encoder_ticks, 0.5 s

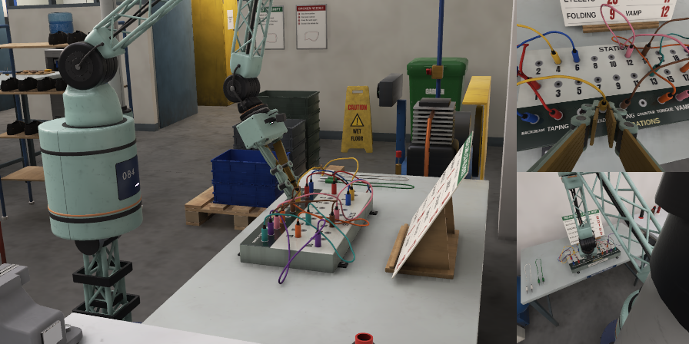R joints -12 49 143 22 -42 8, 652 51 95, 49 -14 -86, -28 -96 0, 13. Torso joints 235. Base. Camera 1190 -1620 633, -35 90 -26, 94 35 -4
1908,2606,3674,2296,1574,2145,13,235,0,0,2048

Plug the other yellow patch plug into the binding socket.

1910,2632,3668,2284,1558,2157,0,235,0,0,2048
